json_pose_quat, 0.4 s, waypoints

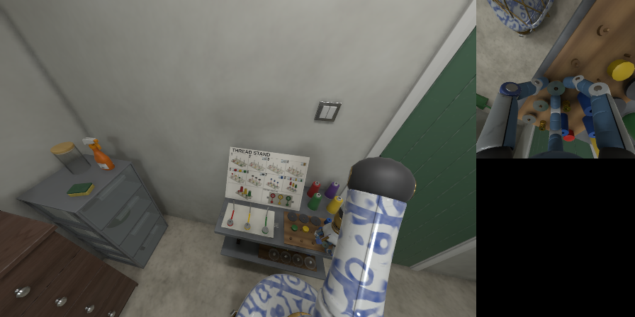R 423 -112 22, -1 0 -100, 98 18 -1, 28, tips 0 -22 146, 19 11 146, -19 11 146. Base. Camera 21 177 784, 73 23 -65, 30 -95 0
{"arm": {"position": [0.423, -0.112, 0.022], "rotation": [0.003, -0.641, -0.768, 0.002], "gripper": 0.028, "thumb": [0.000, -0.022, 0.146], "index": [0.019, 0.011, 0.146], "middle": [-0.019, 0.011, 0.146]}, "base": [0.000, 0.000, 0.000]}

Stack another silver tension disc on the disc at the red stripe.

{"arm": {"rotation": [0.004, -0.640, -0.768, 0.002], "gripper": 0.009, "thumb": [0.000, -0.012, 0.143], "index": [0.007, 0.004, 0.141], "middle": [-0.006, 0.004, 0.141]}}
